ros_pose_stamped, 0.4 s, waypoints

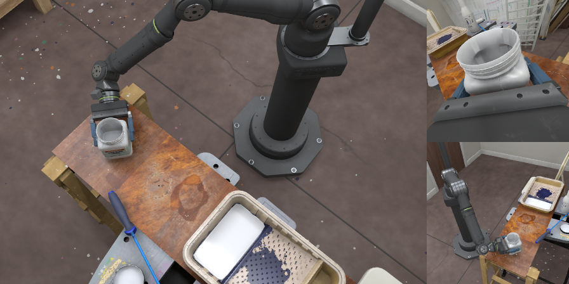R 685 317 72, -7 96 -26, 100 7 0, 102. Camera 433 886 1350, -4 -39 -92, -100 9 1
pose: {position: {x: 0.6854, y: 0.3169, z: 0.0722}, orientation: {x: -0.540, y: -0.580, z: -0.416, w: 0.446}}
gripper: {position: 0.1018}

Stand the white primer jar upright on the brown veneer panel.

pose: {position: {x: 0.6856, y: 0.3155, z: 0.0742}, orientation: {x: -0.540, y: -0.580, z: -0.416, w: 0.446}}
gripper: {position: 0.1100}
